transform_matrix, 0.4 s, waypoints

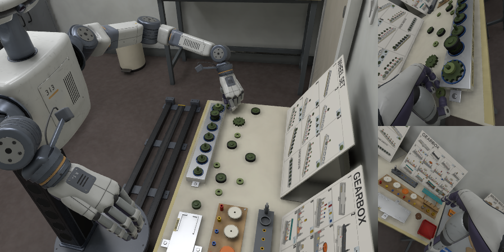R 460 -363 336, 0 0 -100, 100 0 0, 96, tips 15 -12 123, 21 106 124, 4 106 125, -13 107 122, -28 104 102. L 545 397 -4, 0 0 -100, -57 82 0, 10, tips 17 -28 106, 18 -62 108, 7 -44 74, -10 -40 66, -22 -40 59. Base. Camera 747 -654 872, -26 70 -67, 96 26 -9
right matrix: 0.000 1.000 0.000 0.460 1.000 0.000 0.001 -0.363 0.001 0.000 -1.000 0.336; gripper: 0.096; thumb: 0.015 -0.012 0.123; index: 0.021 0.106 0.124; middle: 0.004 0.106 0.125; ring: -0.013 0.107 0.122; little: -0.028 0.104 0.102
left matrix: -0.821 -0.572 0.000 0.545 -0.572 0.821 0.001 0.397 -0.001 0.000 -1.000 -0.004; gripper: 0.010; thumb: 0.017 -0.028 0.106; index: 0.018 -0.062 0.108; middle: 0.007 -0.044 0.074; ring: -0.010 -0.040 0.066; little: -0.022 -0.040 0.059
base: 0.000 0.000 0.000

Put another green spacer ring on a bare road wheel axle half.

right matrix: 0.000 1.000 0.000 0.460 1.000 0.000 0.001 -0.362 0.001 0.000 -1.000 0.336
left matrix: -0.821 -0.572 -0.001 0.545 -0.572 0.821 0.002 0.397 0.000 0.002 -1.000 0.003; gripper: 0.000; thumb: 0.018 -0.034 0.105; index: 0.019 -0.056 0.105; middle: 0.007 -0.044 0.069; ring: -0.010 -0.040 0.061; little: -0.020 -0.040 0.056
